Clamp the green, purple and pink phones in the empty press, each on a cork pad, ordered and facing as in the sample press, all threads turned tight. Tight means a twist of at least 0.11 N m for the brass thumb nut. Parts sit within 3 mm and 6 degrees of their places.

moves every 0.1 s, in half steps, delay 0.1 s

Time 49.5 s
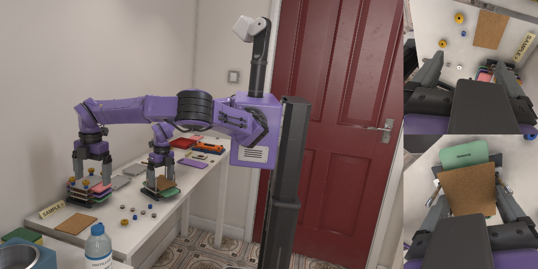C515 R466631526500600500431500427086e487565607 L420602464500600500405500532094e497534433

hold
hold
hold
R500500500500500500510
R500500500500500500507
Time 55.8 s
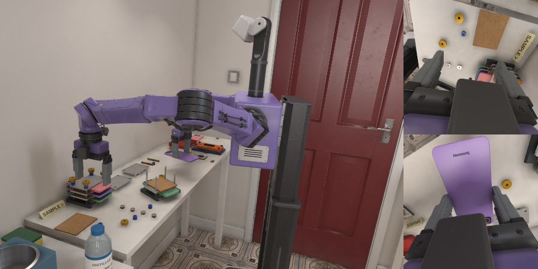C515 R481616573501600501441501419074e504559653 L420602464500600500405500532094e497533433

R451460354498514501500e431470363
R452460356498514501500e446470365
R454464362498514501500e460474363
R459476380e473488378
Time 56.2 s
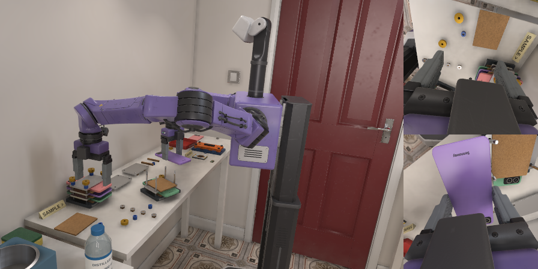C515 R473610548501600501435501424074e490553630 L420602464500600500405500532094e497534433

R467494402498506501500
R476518436
R485534464
R491532487
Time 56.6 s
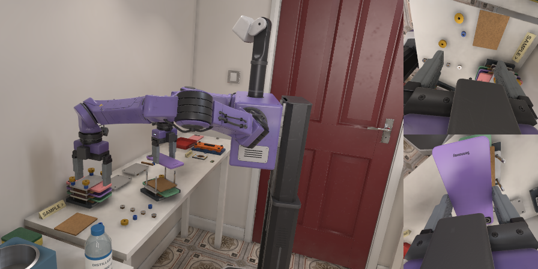C515 R468608530501600501432501427074e487552612 L420602463500600500405500532094e497534433

hold
hold
hold
hold
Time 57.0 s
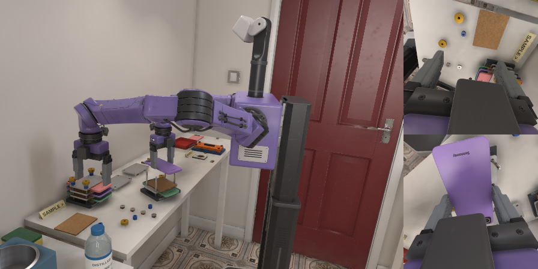C515 R467612528501600500431501427074e486554610 L420602464500600500405500532094e497534433

R495512496498502501500
R490524490
R492544491e498530489
R495558493e500540493
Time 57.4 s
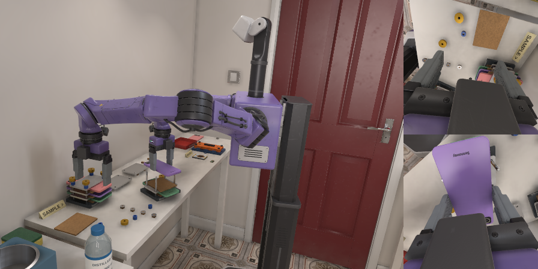C515 R466613528500600500431500428074e486555609 L420602464500600500405500532094e497534433

R499568498e502546499
R500570500e502546496
R500560500
R501544502
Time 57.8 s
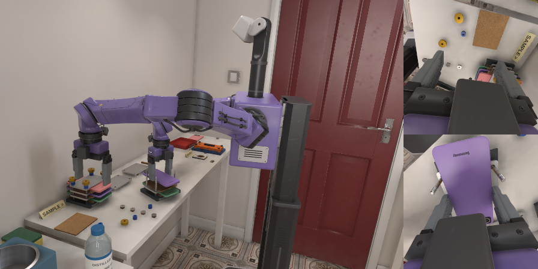C515 R465626527500600500431500428074e487562608 L420602464500600500405500532094e497534433

R500522500
hold
R500502500
hold
